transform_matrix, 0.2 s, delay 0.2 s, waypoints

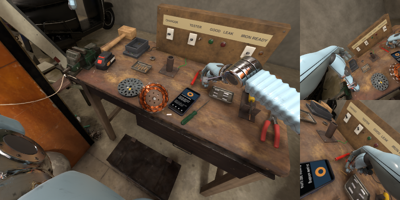R 694 46 795, -2 -1 -100, 91 42 -2, 0, tips 16 77 126, 25 89 126, 7 89 125, -9 63 70, -21 61 61. L 459 385 1132, 0 0 -100, -100 0 0, 108, tips 16 -23 126, 25 -155 127, 6 -155 127, -11 -156 122, -28 -156 103. Camera 156 39 1223, 56 32 -76, 50 -87 0
right matrix: -0.424 0.905 -0.015 0.694 0.906 0.424 -0.008 0.046 -0.001 -0.017 -1.000 0.795; gripper: 0.000; thumb: 0.016 0.077 0.126; index: 0.025 0.089 0.126; middle: 0.007 0.089 0.125; ring: -0.009 0.063 0.070; little: -0.021 0.061 0.061
left matrix: 0.000 -1.000 -0.004 0.459 -1.000 0.000 -0.001 0.385 0.001 0.004 -1.000 1.132; gripper: 0.108; thumb: 0.016 -0.023 0.126; index: 0.025 -0.155 0.127; middle: 0.006 -0.155 0.127; ring: -0.011 -0.156 0.122; little: -0.028 -0.156 0.103

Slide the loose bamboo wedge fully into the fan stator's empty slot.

right matrix: -0.421 0.907 -0.015 0.694 0.907 0.421 -0.007 0.046 0.000 -0.017 -1.000 0.797; thumb: 0.017 0.084 0.123; index: 0.024 0.087 0.125; middle: 0.006 0.086 0.124; ring: -0.009 0.063 0.066; little: -0.020 0.061 0.057
left matrix: -0.001 -1.000 0.000 0.459 -1.000 0.001 0.000 0.384 0.000 0.000 -1.000 1.133
